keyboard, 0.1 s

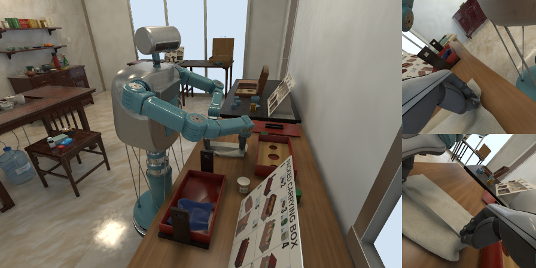R 217 620 998, 0 100 0, 29 0 96, 0, tips 14 38 125, 24 46 124, 5 50 126. L 24 648 1043, 0 100 0, 28 -1 96, 0, tips 16 -38 125, 23 -50 125, 4 -47 125. Base. Camera 664, -1 47 88, 100 3 0

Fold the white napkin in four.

L> r8
